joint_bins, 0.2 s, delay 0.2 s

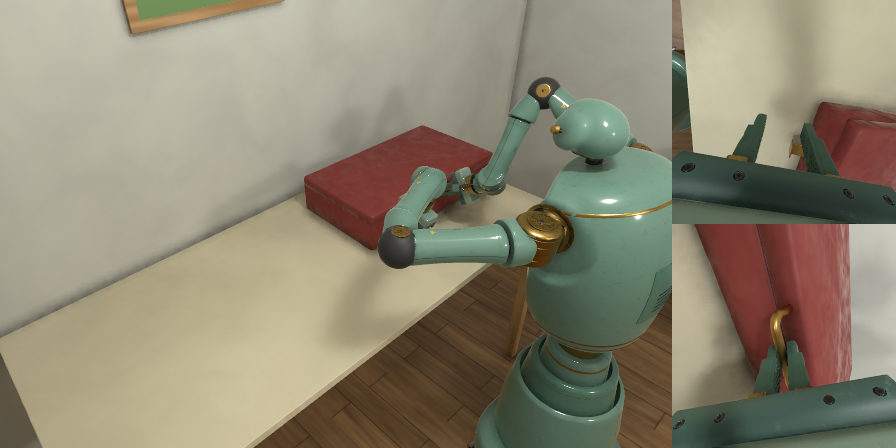R joints 132 -1 -146 115 -164 73 35, 579 -69 119, 85 -1 -53, 53 0 85, 10. L joints 110 62 -95 130 109 -101 10, 458 249 159, 30 1 -95, 95 -1 30, 43. Torso joints 256. Base. Camera -330 1157 1037, 63 -52 -57, -65 -76 -4

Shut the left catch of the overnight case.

128 128 128 128 128 128 128 17 115 115 124 132 88 131 149 119 128 128 128 128
